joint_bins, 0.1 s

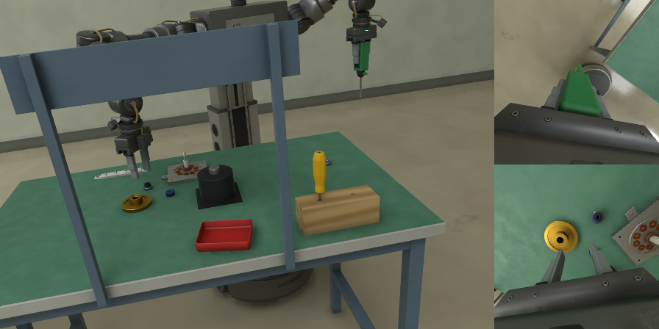R joints 108 71 -120 85 -77 7 66, 451 -600 96, 1 0 -100, -61 79 -1, 48. L joints 135 48 -121 133 -73 24 -9, 396 317 254, 0 0 -100, 0 -100 0, 42. Torso joints 764. Base. Camera 1594 -835 575, -81 42 -41, 49 86 -10

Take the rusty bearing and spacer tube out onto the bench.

134 130 126 149 126 126 159 110 127 128 128 128 128 127 128 70 129 128 128 128
